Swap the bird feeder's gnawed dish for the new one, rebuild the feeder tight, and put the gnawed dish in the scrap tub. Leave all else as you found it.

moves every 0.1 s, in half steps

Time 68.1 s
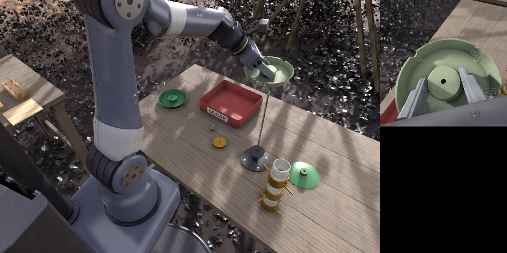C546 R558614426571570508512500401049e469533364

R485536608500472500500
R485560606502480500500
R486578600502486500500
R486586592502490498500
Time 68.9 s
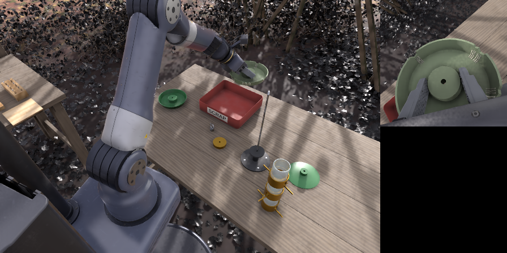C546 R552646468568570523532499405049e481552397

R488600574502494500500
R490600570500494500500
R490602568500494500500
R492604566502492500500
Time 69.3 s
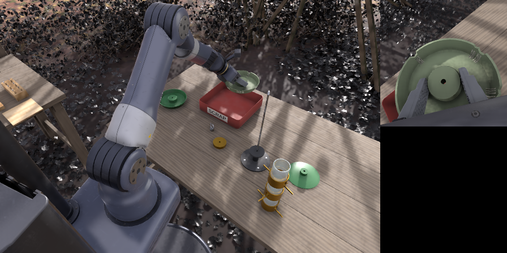C546 R550669485567570526537499407049e484570413

R491600560502492500500
R493588552502492500500
R495564534502494500500
R498538516500496500500
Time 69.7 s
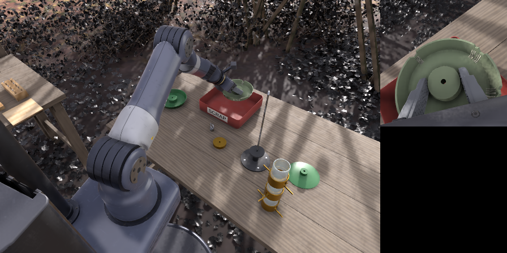C546 R548688496565570530542500409049e486588423

R500516504
hold
R500496498
hold
hold
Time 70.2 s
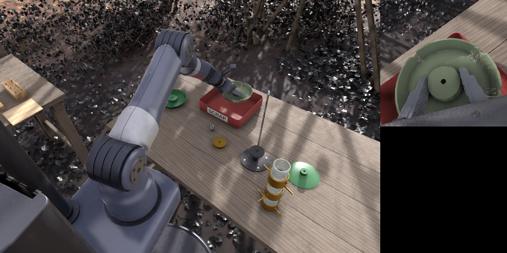C546 R548691497565570530543500410049e486591423

hold
R500510500
R500524502
R500546502
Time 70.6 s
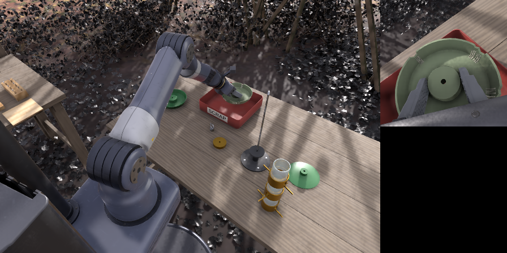C546 R548695497565570530542500409049e486593424

R500564502502498500500
R500568500
R500560498
R498544498
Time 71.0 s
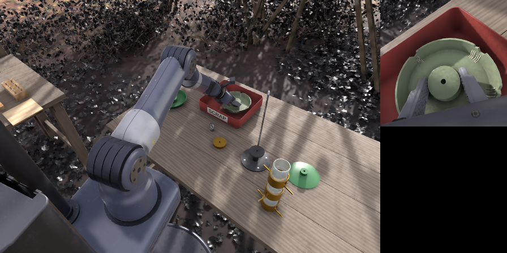C546 R548709498565570531543500410049e487605427

R498530498
R500518498
R500512498
R500506498
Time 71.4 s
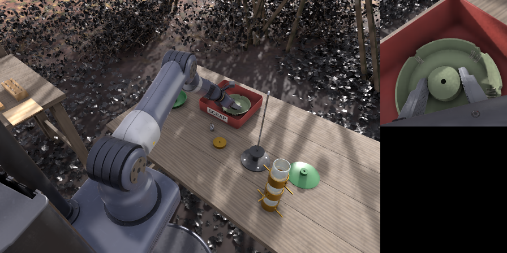C546 R548712498565569531543500410049e488609427

hold
hold
R500504498500500500511
hold
hold
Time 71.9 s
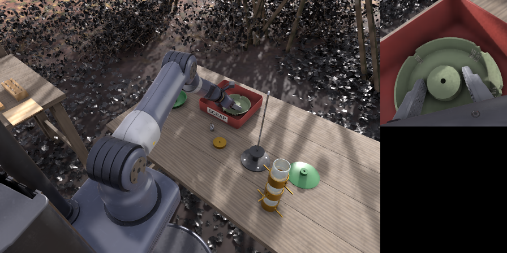C546 R548713498565569531543500410060e488610427

hold
R498490496500500500514
R494472496
R490450494
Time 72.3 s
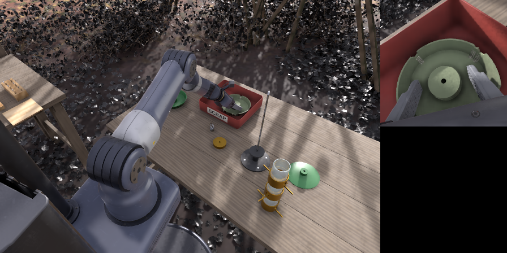C546 R548711498565569531543500410074e487607427

R488440494
R470444495500498500500
R440458495500496500500
R410466496500494500500
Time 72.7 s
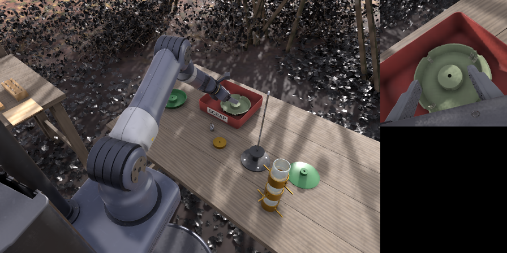C546 R540699497564569533545500411074e483595426

R388468495500494500500
R374470495500492500500
R370474497498492500500
R368476497498494500500
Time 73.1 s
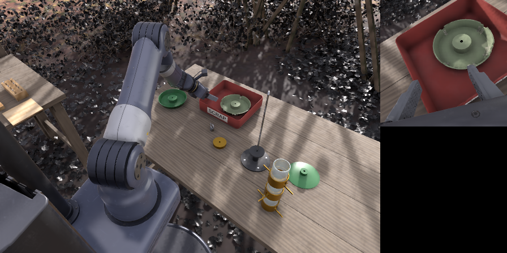C546 R514693496563569536550500413074e468584426

R368478499500494502500
R370484501500494502500
R368488503500494500500
R370498509500492500500
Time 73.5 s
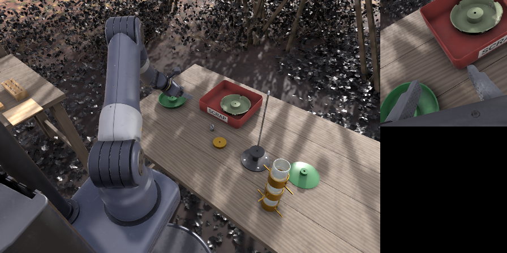C546 R484690497561569539554500416074e450579425

R378512517500488500500
R399532530500484500500
R425554544500476502500
R459556543500476502500
